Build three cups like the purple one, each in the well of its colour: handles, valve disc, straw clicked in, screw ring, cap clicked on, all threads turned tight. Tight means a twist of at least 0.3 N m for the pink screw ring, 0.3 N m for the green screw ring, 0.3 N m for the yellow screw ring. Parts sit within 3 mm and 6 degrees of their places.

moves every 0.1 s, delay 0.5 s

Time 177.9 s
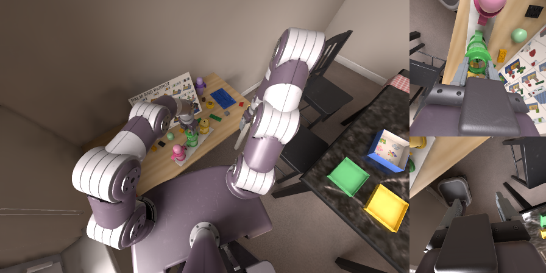C563 R561679355500600500595500533081e553557329 L481696356504599513420496560041e464588303

L499499499
L499499499
L499501499501500499500
L500503499502500499500
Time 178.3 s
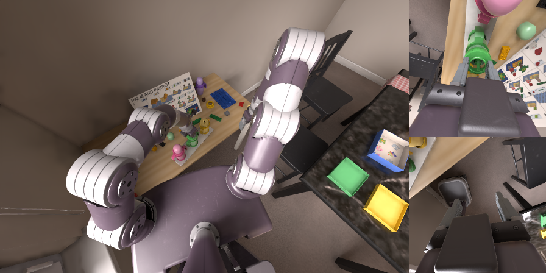C562 R561679355500600500595500533081e553557330 L481700356508597522420493559041e464590301

L500502500
L500500501
L500499502
L500500502499500500500
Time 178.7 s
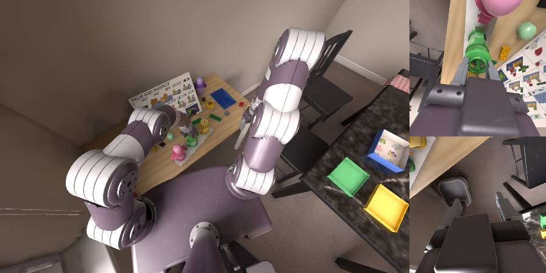C562 R561679355500600500595500533081e553557329 L481701356508597523419493559041e463590301

L500501501496500502500
L500501501492500503500
L501501502490500503500
L500503501489500503500
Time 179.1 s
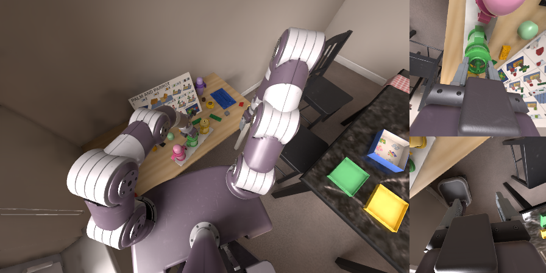C562 R561679355500600500595500533081e553557329 L481701357508597523420493559041e463591301

L500503500490500503500
L500503499492500502500
L499503498495500501500
L499503499
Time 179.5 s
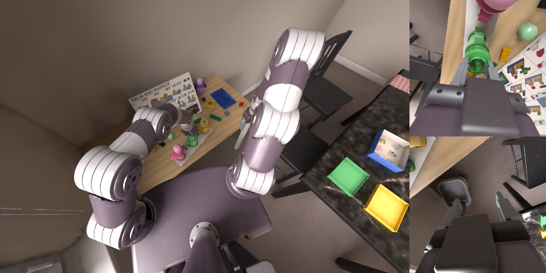C562 R561679355500600500595500533081e553557329 L481702358504599511420497560041e465594305

hold
L500500499
hold
hold
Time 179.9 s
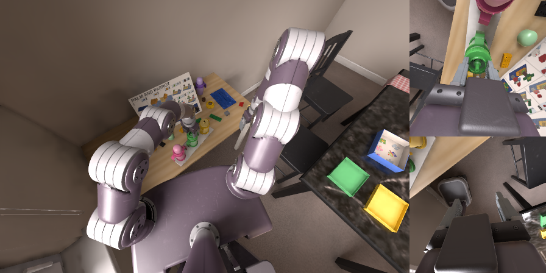C562 R561679355500600500595500533081e553557329 L481704357502600500420501560041e466599309

L499501499
L499503499500504500500
L499503499500523500500
Re500501501 L499504499500543500500e500507499
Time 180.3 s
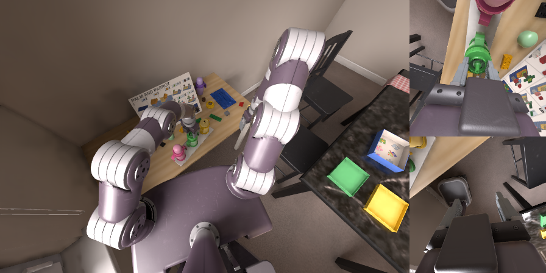C562 R561679355500600500595500533081e553557329 L481704358501600500420501560041e466599309

L499504499500553499500e500507499
L499504498500555499500e500505500
L499504498500555499500e501503501
L499504498500555500500e501503501
L499504498500556500500e501504501
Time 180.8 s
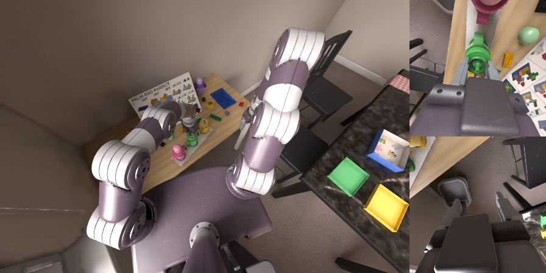C562 R561679355500600500595500533081e553557330 L481705358501600500443501582041e466600310

L499504498500556500500e501504501
L498504498500555500500e501504501
L498504498500555500500e501504501
L498504498500556500500e501504501
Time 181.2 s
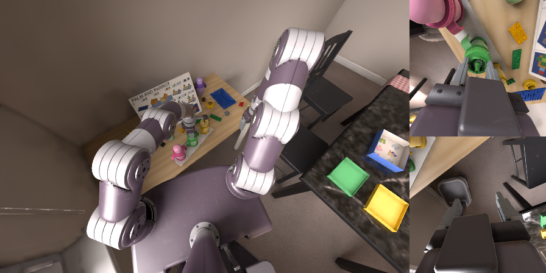C562 R561679355500600500595500533081e553557330 L481705358501600499519501598041e466601310

L499504498500556500500e501503501
L499503498500555500500e501503501
L498503498500555500500
L498504498500556500500
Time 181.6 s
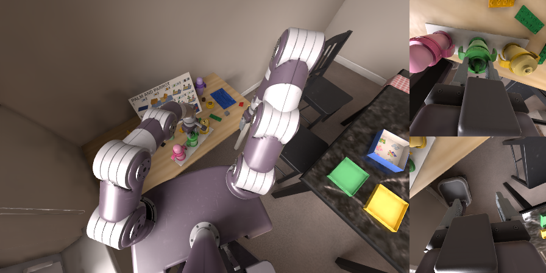C562 R561679355500600500595500533081e553557330 L481705358500600499585500553041e466601310

L498504498500556501500
L499504498500555501500
L498504499500555500500
L498504499500556500500
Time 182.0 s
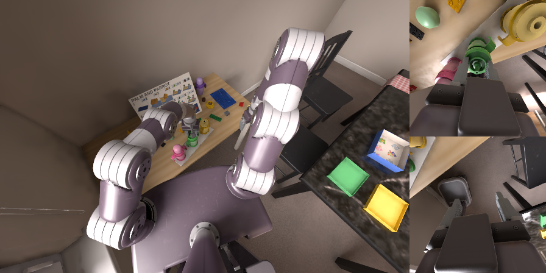C562 R561679355500600500595500533081e553557330 L481705358500600500599500485041e466601309

L498504499501556500500e500504498
L499504498501555500500e500503498
L499504499501555500500e500503500
L499504499501556500500e500502501
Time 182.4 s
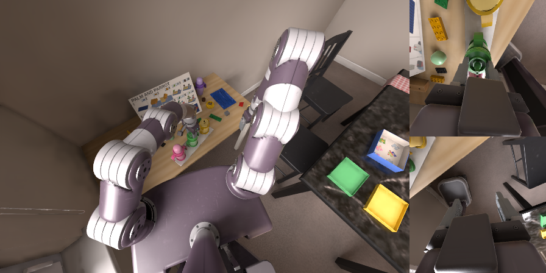C562 R561679355500600500595500533081e553557330 L481705358499600500557501418041e467601310

L499504499500556499500e499503500
L499504499500555499500e499503501
L499504499501555499500e499503501
L499504499501556499500e499503500
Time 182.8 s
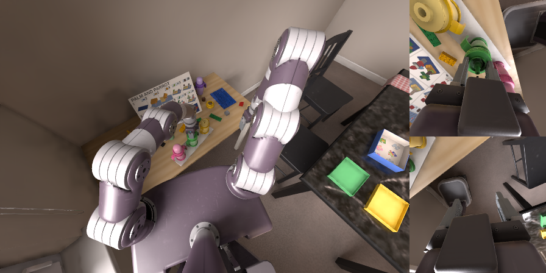C562 R561679356500600500595500533081e553557330 L481705358499600501479501402041e466600309

L499503499500552500512e499503501
L499502499500533500500
L500500499
L500498498501502499500
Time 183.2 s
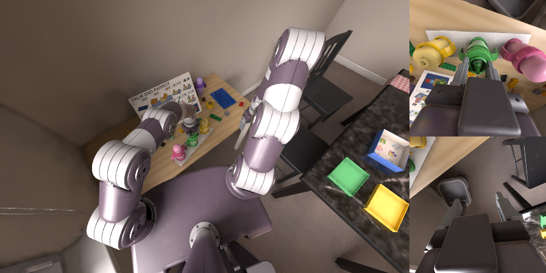C562 R561679355500600500595500533081e553557330 L481705358500600501415501448041e466600309

L499496498501496499500
L499496499500478500500
L499498499500458500500
L500499499500448500500
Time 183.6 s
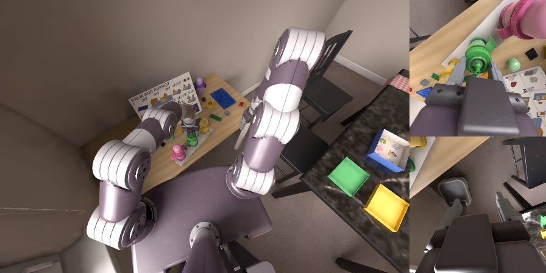C562 R561679355500600500595500533081e553557329 L481705358500600500400500505053e466600309

L500499499500446500500
L499499499500446501500
Re500501502 L499499499500446501500e501504498
L499499499500446500500
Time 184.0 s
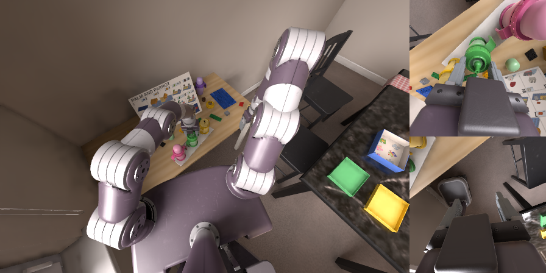C562 R561679355500600500595500533081e553557329 L481704358501600501403501474053e466599309

L499499499501446500500
L499500499500446501500
L500499498500446501500
L500499498500446500500
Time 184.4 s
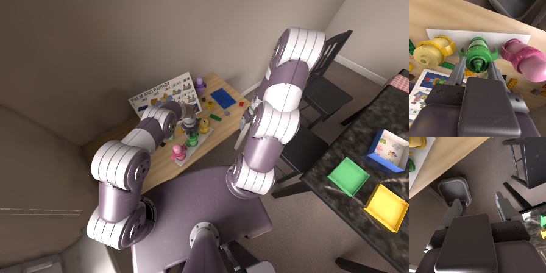C562 R561679355500600500595500533081e553557329 L481705358499600501452501412053e466600309

L499499499500446500500
L499500499500446500500
L499499499500446500500
L499499498500447500500
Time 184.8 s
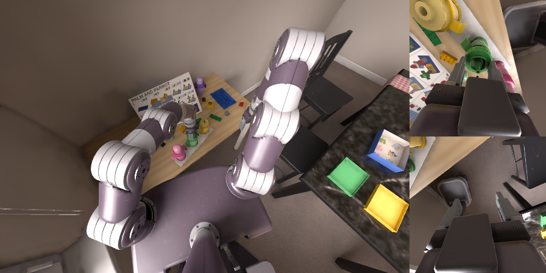C562 R561679355500600500595500533081e553557329 L481705358498600501529501404053e467600309

L499499498500447501500
Re500500501 L500499498500446501500e500504498
L500499499500446500500
L500499499501446500500
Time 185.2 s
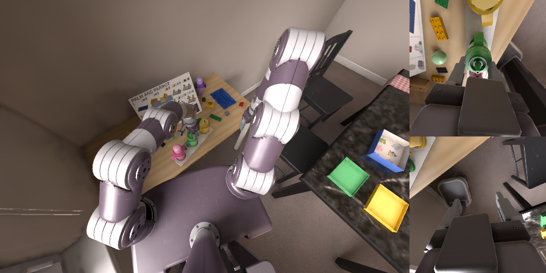C562 R561679355500600500595500533081e553557329 L481705358499600500589501455053e467600309

L500499499501446500500
L500499499500446500500
L499499499500446500500
L499499499500446500500
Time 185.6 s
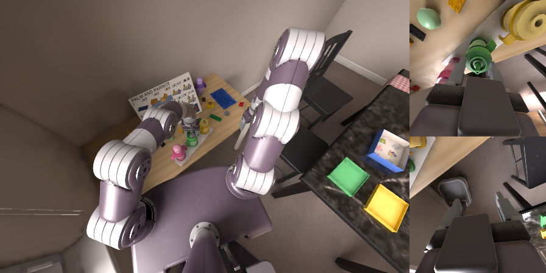C562 R561679355500600500595500533081e553557330 L481705358499600498595501532053e466601309

L500499499500450500500
L500501499500469500500
L500503499500488500460
L499502499501498500460
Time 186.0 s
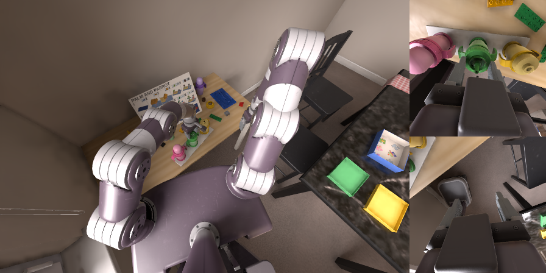C562 R561679355500600500595500533081e553557329 L481705358500600499543501590053e466601309

L499500498501501500460
L499501497500501500490
L499501498499500501490
L499501498499500500490
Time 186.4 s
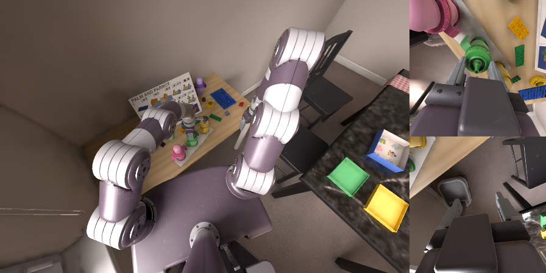C562 R561679355500600500595500533081e553557330 L481705358501600499496501600053e466601310

L499501497499501500500
hold
hold
hold
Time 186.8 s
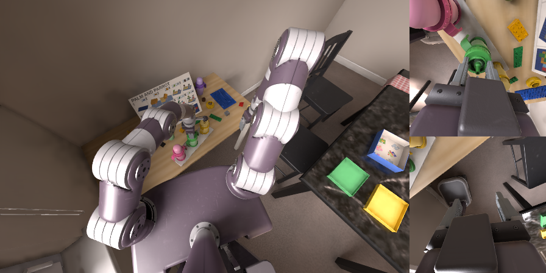C562 R561679355500600500595500533081e553557330 L481706358501600500495500600041e466601309

hold
L499502498499512500500
L499505498499533500500
L499508497500548499500
L499511497500552499500
L499512498500553499500
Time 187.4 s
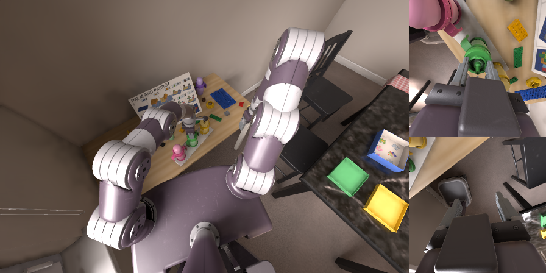C562 R561679355500600500595500533081e553557330 L481706358501600500496500600041e466601309

L499513499500554499500
L499514499500554499500
L499514499501553499500
L499513499501553498500
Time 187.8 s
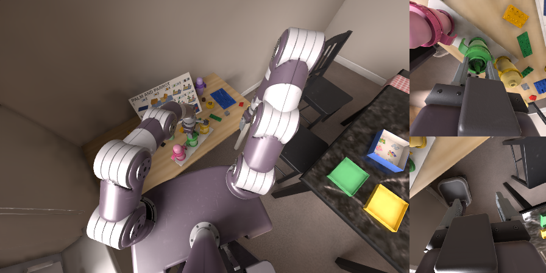C562 R561679356500600500595500533081e553557331 L481706359501600500544500590041e466601311

L499513499500554498500
L500513499500554498500
L500514498500554498500
L500514498500553498500
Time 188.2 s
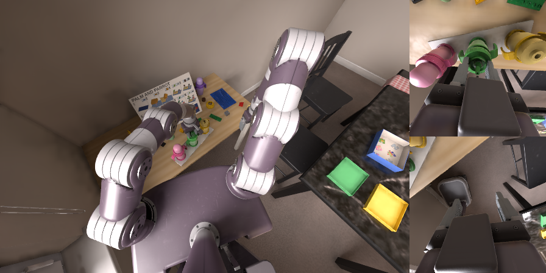C562 R561679356500600500595500533081e553557331 L481706359500600499594500534041e466602312

L499514498500553498500
L499514498499554498500
L499514498499554499500
L499515498500553499500
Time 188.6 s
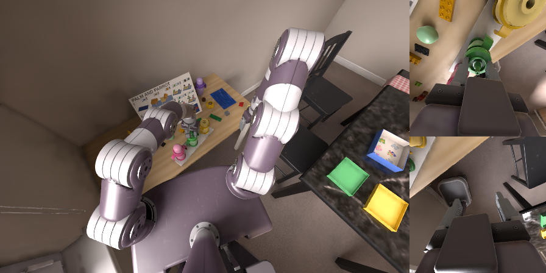C562 R561679356500600500595500533081e553557331 L481706359500600500591500458041e467602312

L499515498500553498500
L499514498500546499500
L499514498500534499500
L499514499499525499500
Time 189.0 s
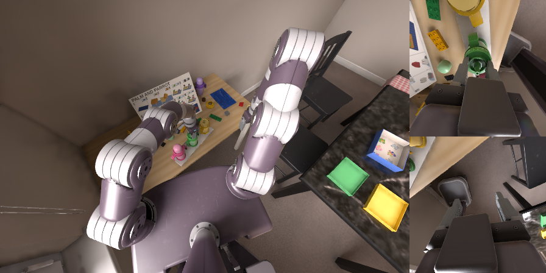C562 R561679356500600500595500533081e553557331 L481706359500600500535499406041e467602312

L499515499499521499500
L499515498500521499500
L499515498500521499500
L499515498500521499500
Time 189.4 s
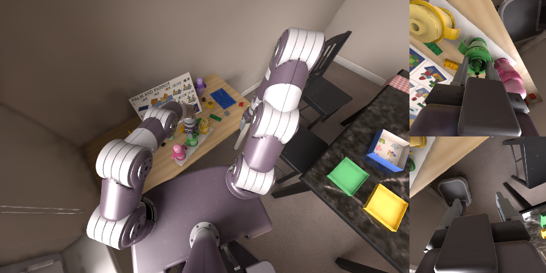C562 R561679356500600500595500533081e553557331 L481706359500600500463500407041e467601312

L499514498500521498500
L499515498499521498500
L500515498499522499500
L499500501500495500500
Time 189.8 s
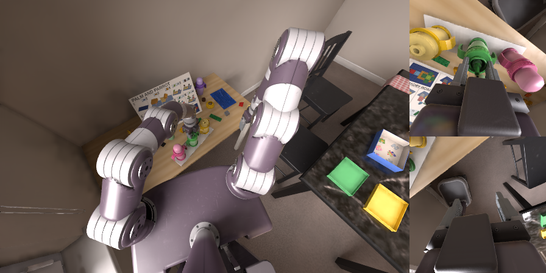C562 R561679356500600500595500533081e553557331 L481706359500600500437500422041e467602312

hold
hold
L499501499
hold
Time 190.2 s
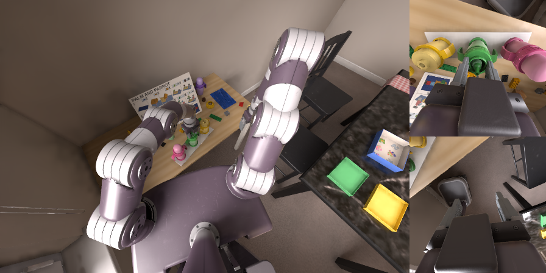C562 R561679356500600500595500533081e553557331 L481706359500600500420500439041e467602312

hold
L499500500
L499500500501501500512
hold
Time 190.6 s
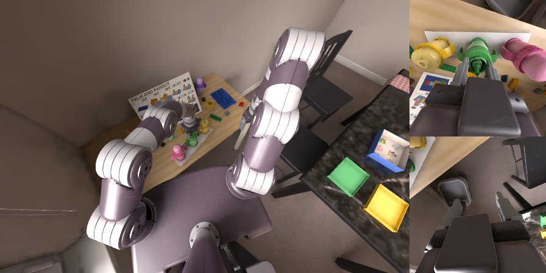C562 R561679355500600500595500533081e553557329 L481706358500600499426499433041e466601311

hold
L500499498500500500500
hold
hold
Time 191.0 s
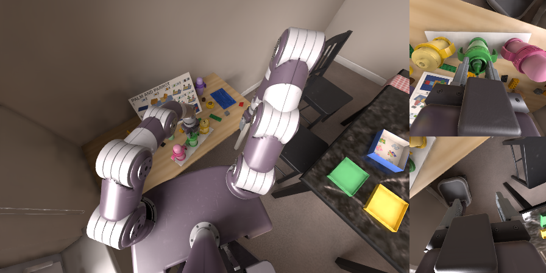C562 R561679355500600500595500533081e553557330 L481706359500600499426500433053e466601311

L497490499
L493482500500498500500
L483482504500495500500
L471489507500492500515
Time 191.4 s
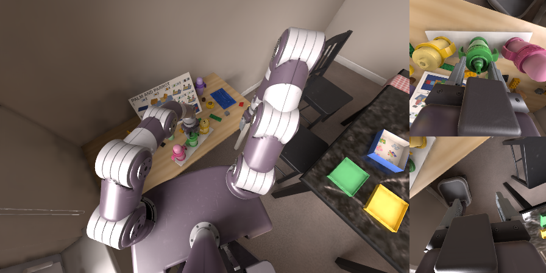C562 R561679355500600500595500533081e553557329 L481706358501600500426500433053e466601311

L459501511500490500500
L452512513500488501500
L452523512501488501500
L455531511501488500500
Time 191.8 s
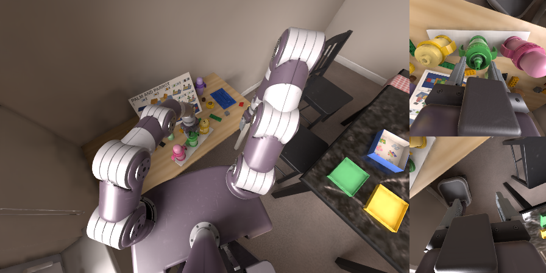C562 R561679355500600500595500533081e553557330 L478701359500600500428500431053e464596310

L458533510501489500500
L461531509501490501500
L469526507501492501500
L478519505501494501500
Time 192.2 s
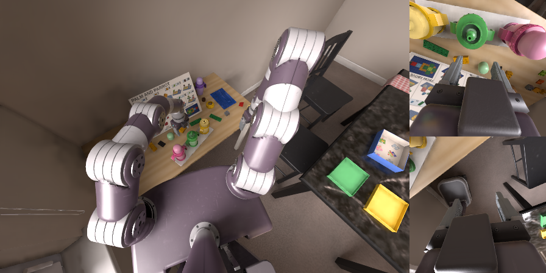C562 R561679355500600500595500533081e553557329 L459705365500600500440500420068e454601314

L488509502
L496503500501499500500
L500500499
hold
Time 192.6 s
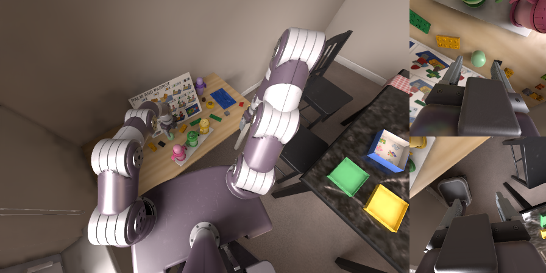C562 R561679355500600500595500533081e553557329 L444718369500600500452500412068e445614317

L500500499
L503508499
L505517499
L503523499
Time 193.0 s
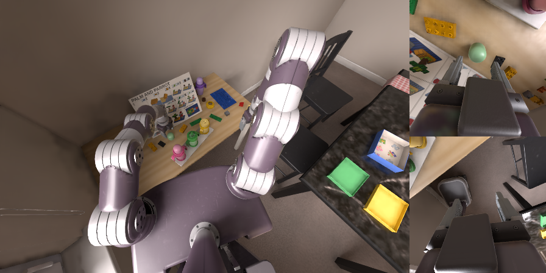C562 R561679355500600500595500533081e553557329 L440721370500600501455501411068e443618317

L501526499500499500500
L500524498
L499520498
L499511499
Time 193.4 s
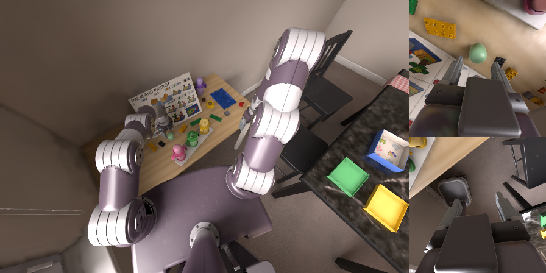C562 R561679355500600500595500533081e553557329 L441724370500600501455500411068e444621317

L499504499
hold
L500499499500500500460
L500498499500500500460
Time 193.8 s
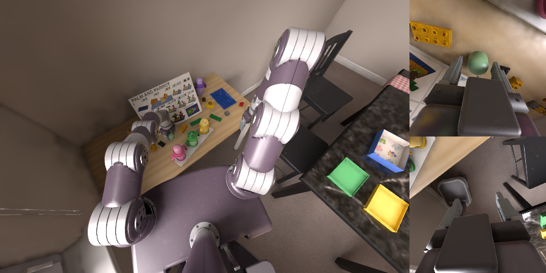C562 R561679355500600500595500533081e553557329 L442735370500600500456500410068e444632317

L500499499500500500460
L499499499500500500490
L499499499500500500490
L499499498500500500490
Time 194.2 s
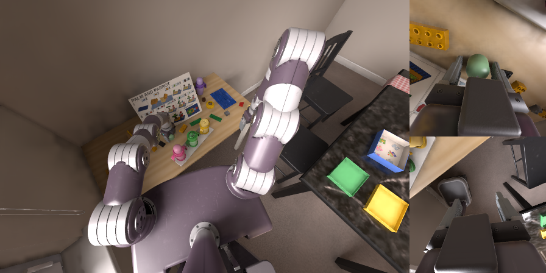C562 R561679355500600500595500533081e553557329 L442736370500600500456500410056e444634317

hold
hold
L500499499
hold
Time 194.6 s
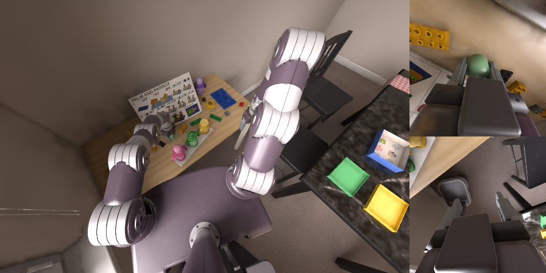C562 R561679355500600500595500533081e553557329 L442736370500600500456500410048e444634317

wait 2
L500486499
L500471499
L504461498
L511458494
L523454490
Re500502501 L534452487e520454490
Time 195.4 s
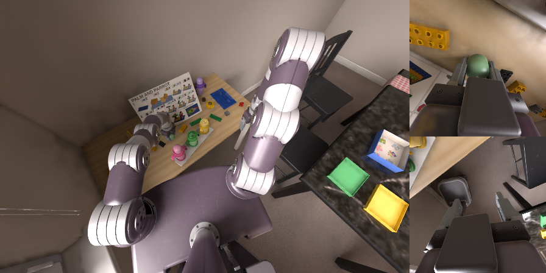C562 R561679355500600500595500533081e553557329 L442735369500600500456500410048e444631317

L539452485
L541453484
L544456483
L547462482
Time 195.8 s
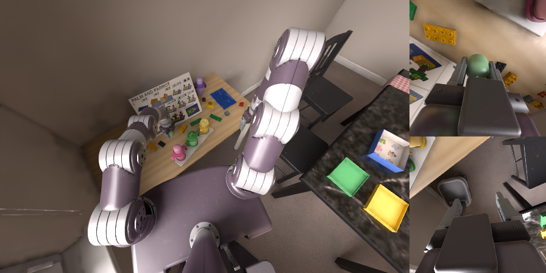C562 R561679355500600500595500533081e553557329 L446720369500600501456501410048e447612317

L551476481499501500500
L552489480
L543499484
L530505488
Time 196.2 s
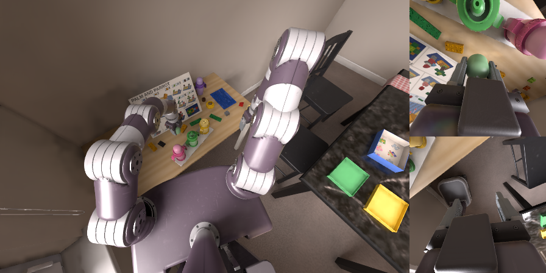C562 R561679355500600500595500533081e553557329 L465698362500600501456501410048e457594311

L515505493
hold
hold
hold
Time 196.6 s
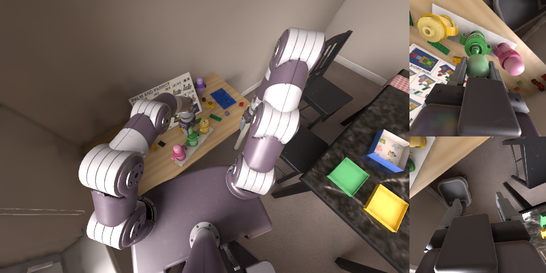C562 R561679355500600500595500533081e553557330 L483692355499600500455500411048e468589306

L490499504501500500500
L482501509503500499500
L481507508509500498500
L484512504515499498500
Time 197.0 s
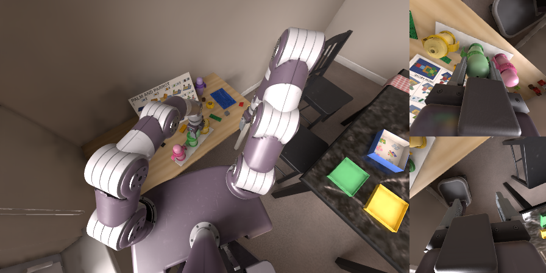C562 R561679355500600500595500533081e553557329 L489694353500600500455500411048e470590305

L490515499516499498500
L496515496514500498500
L499510496
L500503497503500499500
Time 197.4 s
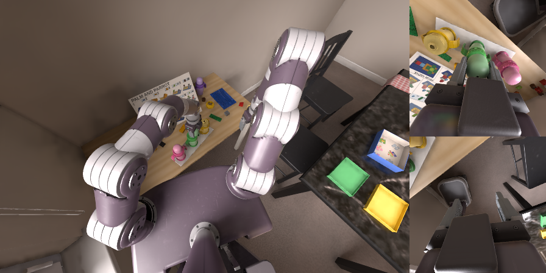C562 R561679355500600500595500533081e553557329 L484694356501600503455503411048e467589306

hold
L499499499
L499499499
L500501499499500500500
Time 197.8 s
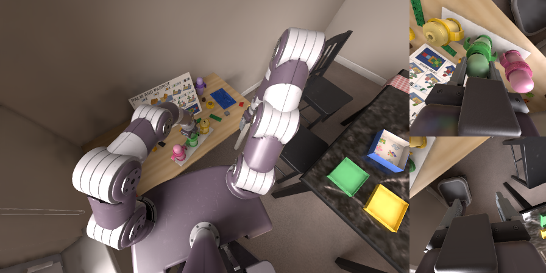C562 R561679355500600500595500533081e553557330 L481701356504597524456523413048e466590302

L500503499
L500503500
L501501502
L501499503
